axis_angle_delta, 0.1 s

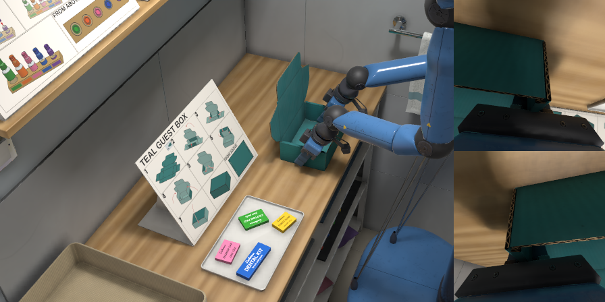R 447 -103 24, 48 -3 -87, -2 100 -5, 15. L 440 124 21, 46 1 -89, -1 100 0, 13. Base. Camera -48 1460 1309, 37 -66 -66, -89 -45 -6

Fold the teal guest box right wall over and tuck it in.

right position: 0.0 -0.1 -1.8; rotation: -0.98 0.18 0.00 0.7; gripper: 1.2
left position: 0.0 0.0 -0.6; rotation: -0.02 -0.98 -0.17 1.2; gripper: 0.4
base: 0.0 0.0 0.0
